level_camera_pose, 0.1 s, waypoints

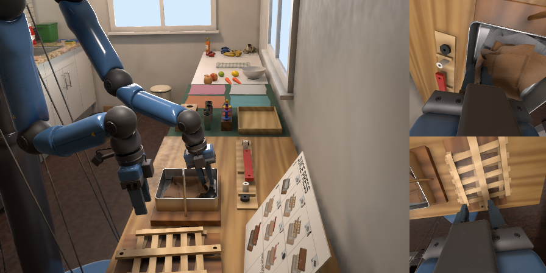R -170 517 781, 14 99 0, -3 0 -100, 46. L -6 620 1066, 23 97 4, -97 23 4, 17. Base. Camera 709, -1 40 92, 100 3 0
R458629445514599500497500400046 L498655517523597504403523504017 B500500500

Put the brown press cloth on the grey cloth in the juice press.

R458629445514599500498500400045 L495649517524597504403524504020
